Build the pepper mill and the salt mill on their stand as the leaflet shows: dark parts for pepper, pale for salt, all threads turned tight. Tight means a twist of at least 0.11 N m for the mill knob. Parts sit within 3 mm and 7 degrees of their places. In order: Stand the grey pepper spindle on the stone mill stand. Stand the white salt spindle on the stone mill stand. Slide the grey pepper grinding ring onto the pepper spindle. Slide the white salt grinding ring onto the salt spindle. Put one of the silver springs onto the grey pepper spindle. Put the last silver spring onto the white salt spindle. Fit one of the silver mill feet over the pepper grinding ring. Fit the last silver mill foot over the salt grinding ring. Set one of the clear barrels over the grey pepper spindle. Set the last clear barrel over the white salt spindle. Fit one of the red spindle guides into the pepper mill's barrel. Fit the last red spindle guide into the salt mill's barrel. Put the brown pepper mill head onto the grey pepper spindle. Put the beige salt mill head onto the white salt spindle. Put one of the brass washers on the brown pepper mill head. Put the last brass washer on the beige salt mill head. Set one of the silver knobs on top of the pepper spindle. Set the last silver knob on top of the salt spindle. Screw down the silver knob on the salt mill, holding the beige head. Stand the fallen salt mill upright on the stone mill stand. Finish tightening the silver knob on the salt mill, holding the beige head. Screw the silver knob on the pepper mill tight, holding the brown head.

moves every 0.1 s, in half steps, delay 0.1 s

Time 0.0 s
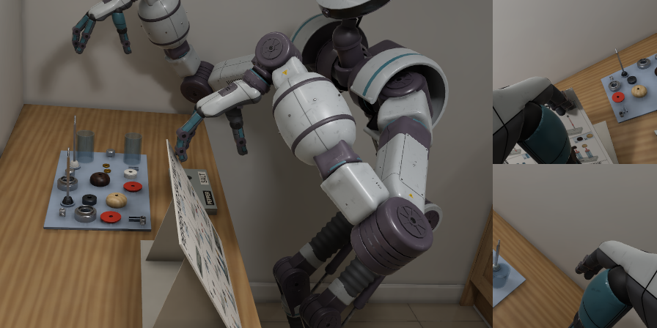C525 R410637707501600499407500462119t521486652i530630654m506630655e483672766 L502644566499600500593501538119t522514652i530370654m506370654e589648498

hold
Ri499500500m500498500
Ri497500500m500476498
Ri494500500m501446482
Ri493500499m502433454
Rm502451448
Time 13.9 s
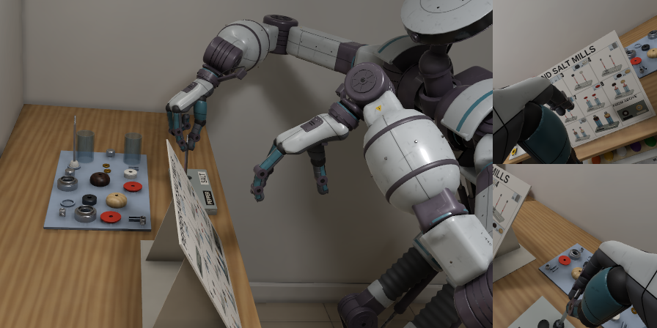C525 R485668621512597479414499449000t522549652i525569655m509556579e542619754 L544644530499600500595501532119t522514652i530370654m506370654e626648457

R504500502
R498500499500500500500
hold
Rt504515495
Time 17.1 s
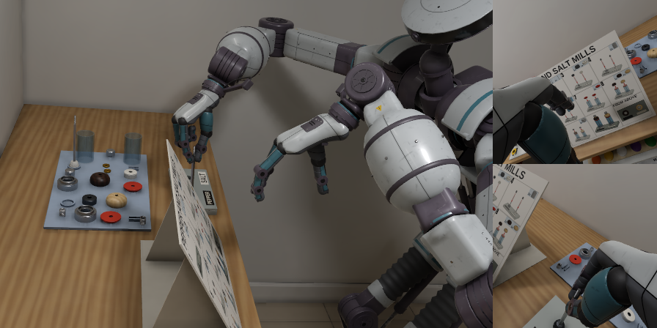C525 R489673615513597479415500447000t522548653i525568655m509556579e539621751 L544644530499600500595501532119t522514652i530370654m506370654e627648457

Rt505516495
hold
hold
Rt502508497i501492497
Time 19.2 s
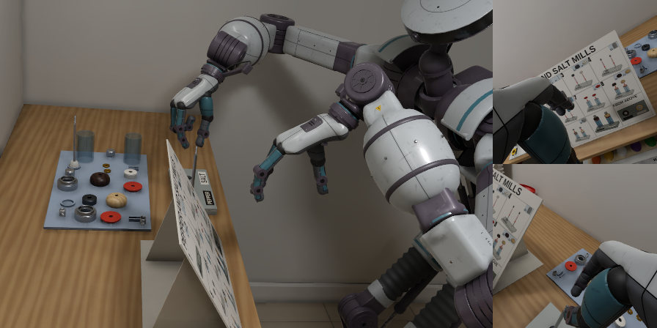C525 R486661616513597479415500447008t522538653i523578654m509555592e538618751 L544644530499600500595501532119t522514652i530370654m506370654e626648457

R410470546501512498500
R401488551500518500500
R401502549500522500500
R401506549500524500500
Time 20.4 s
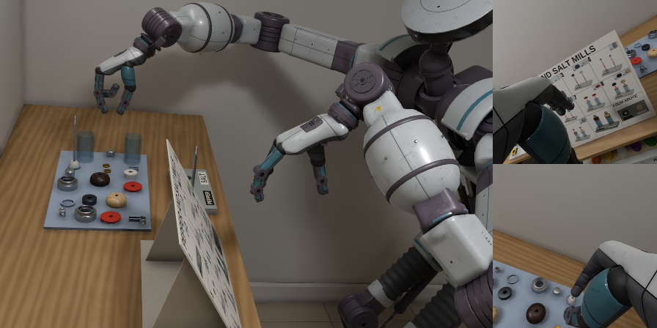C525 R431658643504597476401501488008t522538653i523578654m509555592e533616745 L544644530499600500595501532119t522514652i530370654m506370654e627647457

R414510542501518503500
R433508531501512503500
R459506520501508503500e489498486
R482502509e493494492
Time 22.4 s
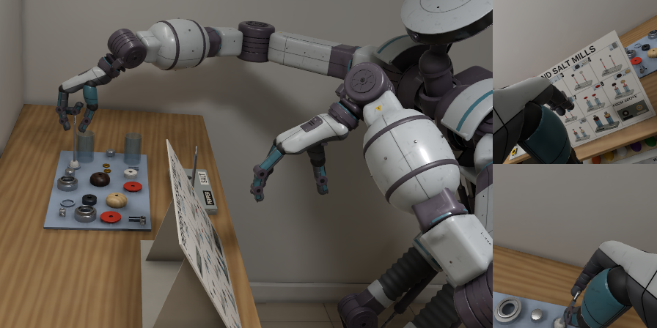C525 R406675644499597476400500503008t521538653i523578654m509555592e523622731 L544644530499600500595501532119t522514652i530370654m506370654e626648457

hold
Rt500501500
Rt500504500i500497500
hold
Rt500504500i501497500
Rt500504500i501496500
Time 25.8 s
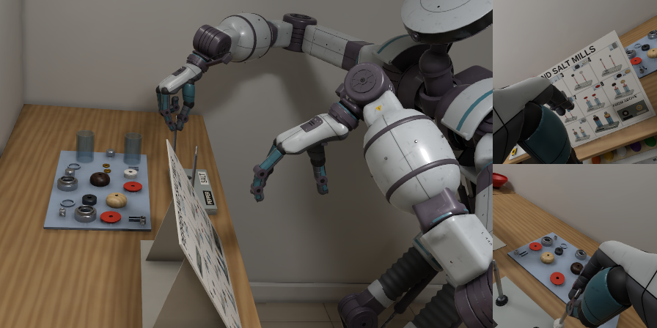C525 R473667650510597478411499454000t522548652i526569654m509556579e558619768 L544644530499600500595501532119t522514652i530370654m506370654e627648457

R529506501501494498500
R511504501
hold
R500500500499500497500
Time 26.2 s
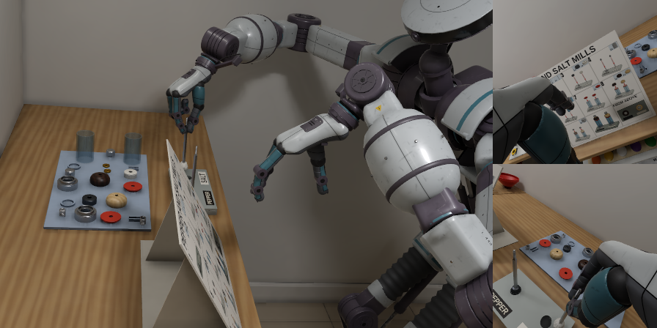C525 R480668650512597479414500450000t522548652i526569654m509556579e562619770 L544644530499600500595501532119t522514652i530370654m506370654e627648457

hold
hold
R501500498
R504500493
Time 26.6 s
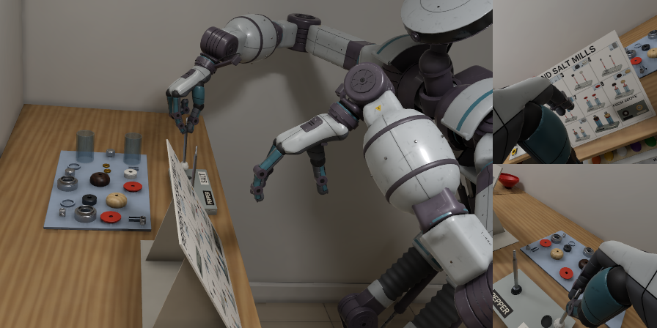C525 R481668650513597479414500450000t522548652i526569654m509556579e562619770 L544644530499600500595501532119t522514652i530370654m506370654e627648457

R505500489
R505500489t504515495i501486495
R505500489
R505500489
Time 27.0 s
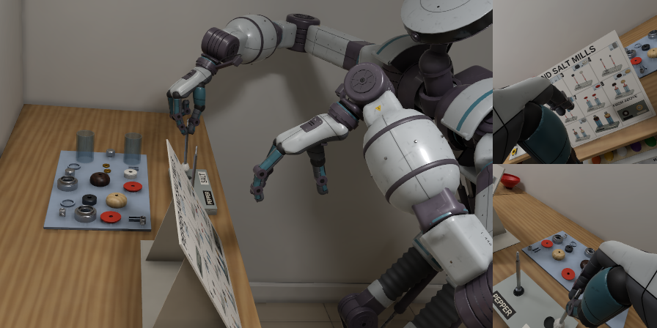C525 R481668648513597479414500450000t522549652i525569654m509556579e561619770 L544644530499600500595501532119t522514652i530370654m506370654e627648457

R505500489
R505500489
R505500489
R505500489
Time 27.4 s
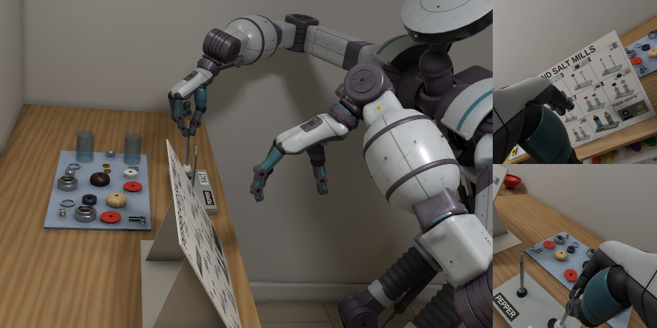C525 R483669646513597479414500450000t523549652i525569654m509556579e560619769 L544644530499600500595501532119t522514652i530370654m506370654e627648457

R505500489
R506500487
R505500489
R504502493
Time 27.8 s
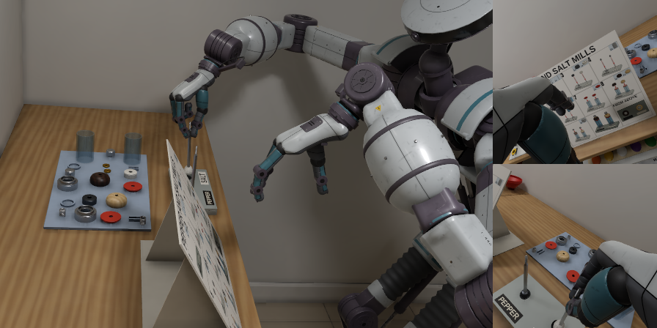C525 R484669644513597479414500450000t523549652i525569654m509556579e559619769 L544644530499600500595501532119t522514652i530370654m506370654e627648457

R501504498
R500508500
R499510502
R500512500
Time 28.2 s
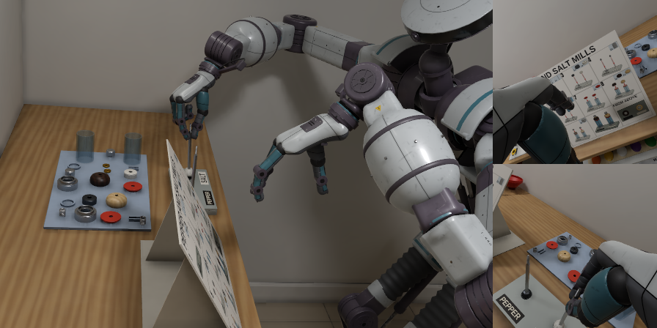C525 R484670643513597479414500450000t523549652i525569654m509556579e559620768 L544644530499600500595501532119t522514652i530370654m506370654e627648457

R500512500e500496500
R500510500e500496500
R500506500e500498500
R502508501e500498500
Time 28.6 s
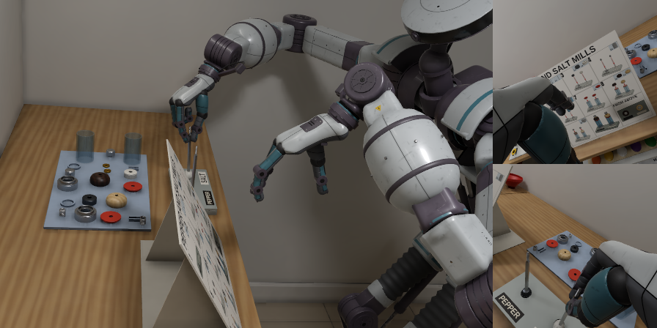C525 R484672643512597479414500450000t523549652i525569654m509556579e559619768 L543644530499600500595501532119t522514652i530370654m506370654e627647457

R500512500
R500498500
R500498500
hold
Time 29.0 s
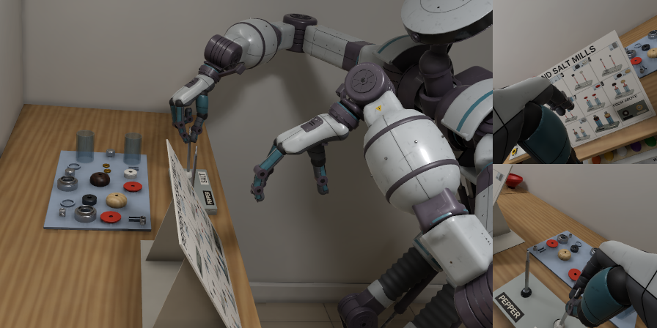C525 R484672643512597479414500450000t523549652i524569654m509556579e559619768 L544644530499600500595501532119t522514652i530370654m506370654e626648457

hold
hold
Rt502514495
hold
R500496500
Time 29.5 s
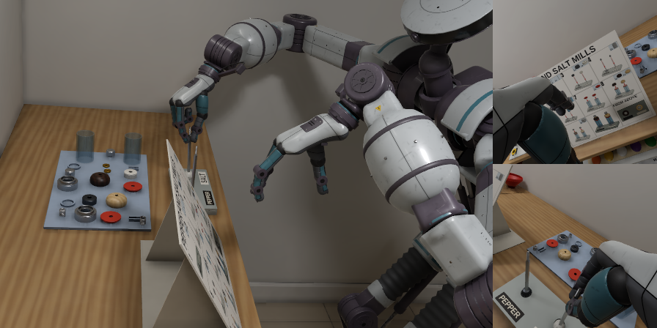C525 R484672643513597479414500450000t523549652i524569654m509556579e559619768 L544644530499600500595501532119t522514652i530370654m506370654e626648457

R500494500
R500492500
R500492500
hold
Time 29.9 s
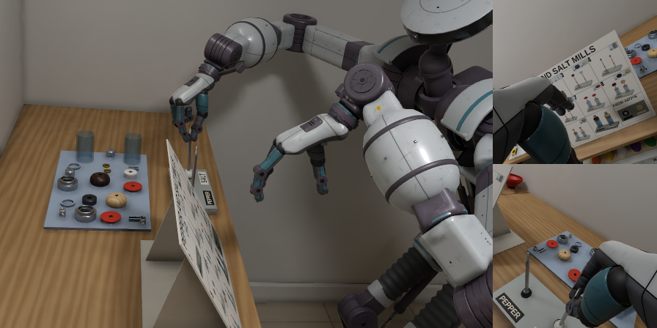C525 R484671643513597479414500450000t522549652i524569654m509556579e559619768 L544644530499600500595501532119t522514652i530370654m506370654e626648457

hold
hold
hold
R498500499
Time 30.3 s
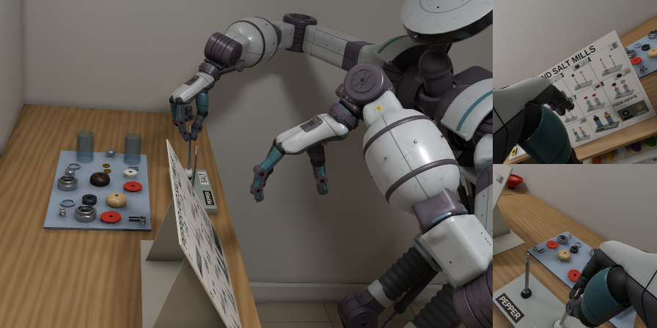C525 R484670643513597479414500450000t522549652i524569654m509556579e559619768 L544644530499600500595501532119t522514652i530370654m506370654e626648457

R497502496
R496502496
hold
R498502499
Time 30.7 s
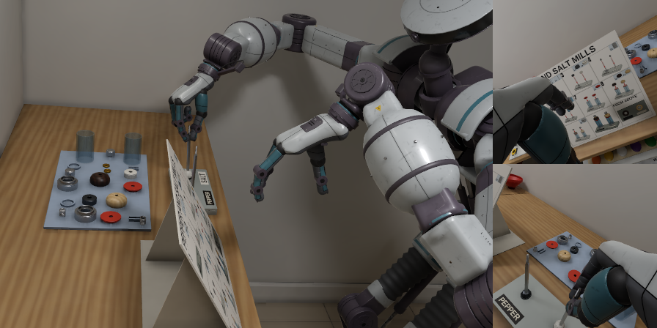C525 R483671643513597479414500450000t522549652i524569654m509556579e558619768 L544644530499600500595501532119t522514652i530370654m506370654e626648457

R500504500
R500506500
R500506500
R500506500
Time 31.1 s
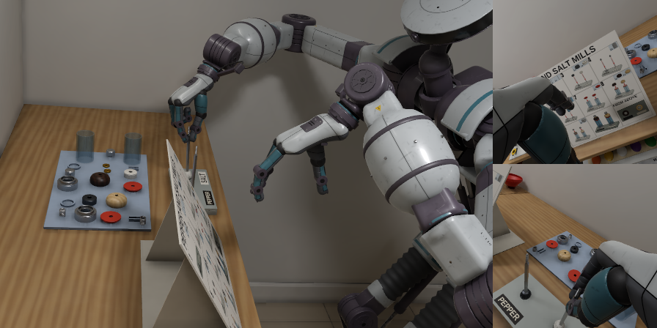C525 R483672643513597479414500450000t522549652i524569654m509556579e558619768 L544644530499600500595501532119t522514652i530370654m506370654e626648457

R500506500
R500508500
R500510500
R500510500
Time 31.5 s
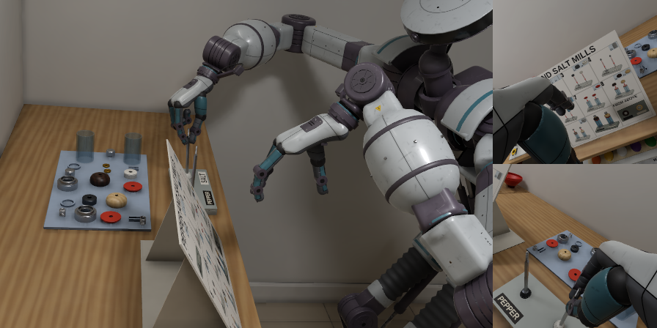C525 R483673643513597479414500450000t522549652i524569654m509556579e558619768 L544644530499600500595501532119t522514652i530370654m506370654e626648457

R500500500
hold
Rt502513495i503484494
hold
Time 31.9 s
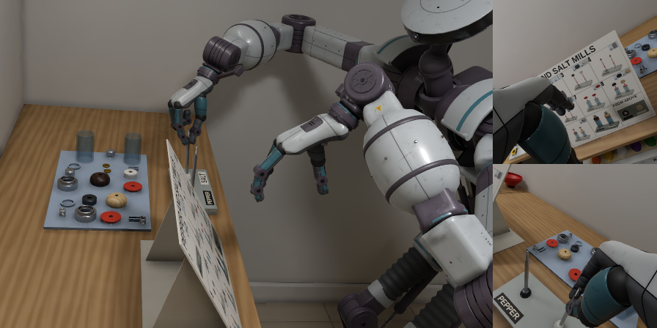C525 R483673643513597479414500450000t522549652i524569654m509556579e558619768 L544644530499600500595501532119t522514652i530370654m506370654e626648457

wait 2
Rt502512496i502488495
Rt501505498i501495498
Rt500499500i500501500
hold
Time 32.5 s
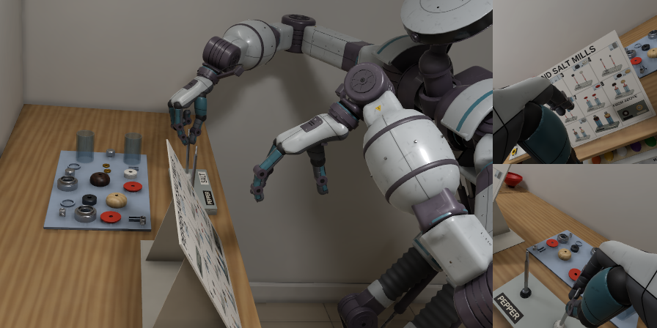C525 R483673643513597479414500450000t522548652i525569654m509556579e558619768 L544644530499600500595501532119t522514652i530370654m506370654e626648457

Rt500499500i500501500
hold
Rt500498500i499502500
Rt500494500i499505500m500499503
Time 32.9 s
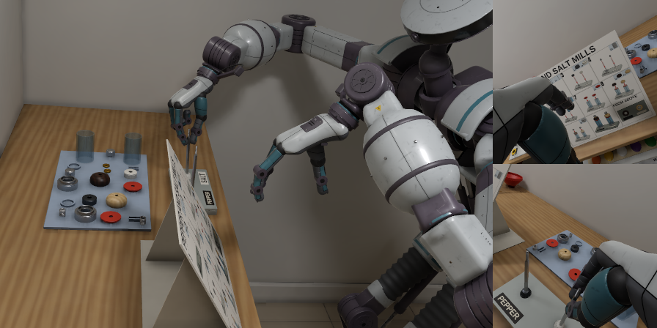C525 R483673643513597479414500450000t522546652i525571654m509556579e558619768 L544644530499600500595501532119t522514652i530370654m506370654e626648457

Rt500493500i499506500m500499506
Rt500495501m500499509
R500498500m500500506
R500484500m500502505
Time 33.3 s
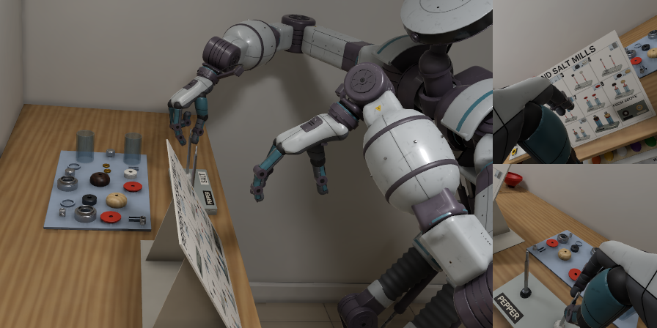C525 R483673643513597479414500450005t522540652i524576654m509555583e558620768 L544644530499600500595501532119t522514652i530370654m506370654e626648457

R500462500m500500503
R500434500m500500503
R498416499
R485420495i499500501m500500502
